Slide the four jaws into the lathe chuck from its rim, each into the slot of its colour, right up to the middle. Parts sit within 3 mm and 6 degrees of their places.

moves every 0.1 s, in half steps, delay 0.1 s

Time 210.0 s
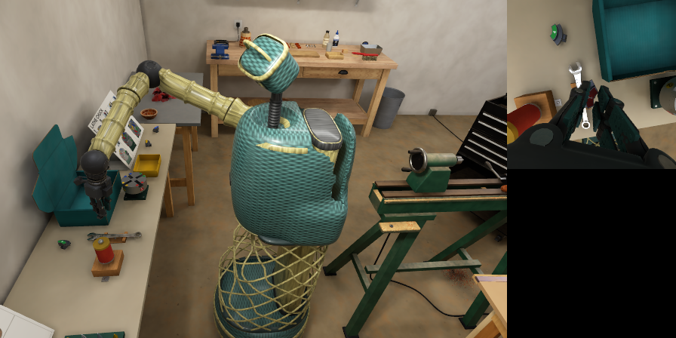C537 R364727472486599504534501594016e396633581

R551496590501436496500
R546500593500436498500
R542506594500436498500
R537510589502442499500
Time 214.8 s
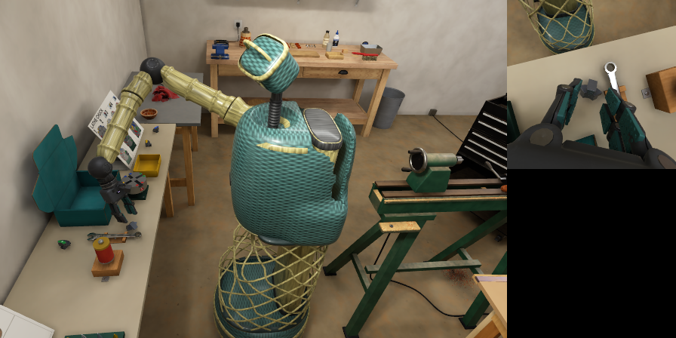C537 R381746481529595486456500410044e399632588

hold
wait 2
R502514500500500500487
R502526499
R502534499502500500500
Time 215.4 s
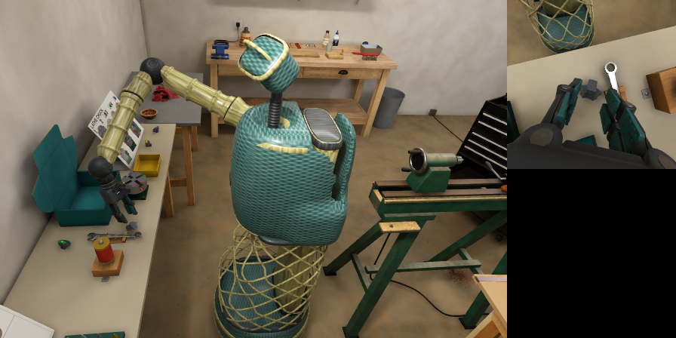C537 R381747481529595486456500410044e398632587

R500534500
R502528500
R502516500
R500506500
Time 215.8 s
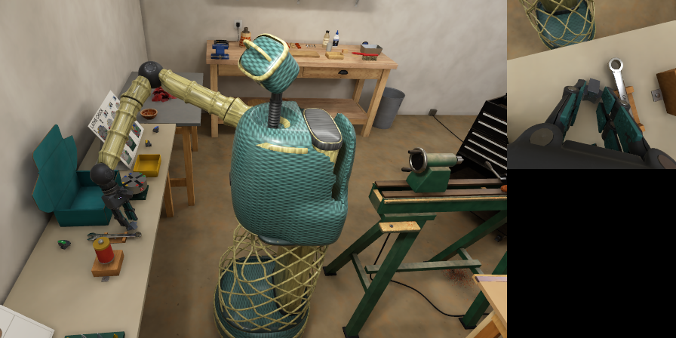C537 R381753481529595487456501410031e397636585

R500502498
R500500498500500500469
hold
hold
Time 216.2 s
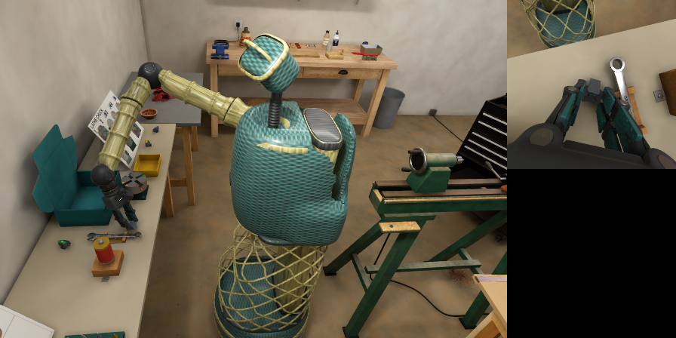C537 R382755481529595487456501410028e396636585

hold
hold
R500492500
R500484500
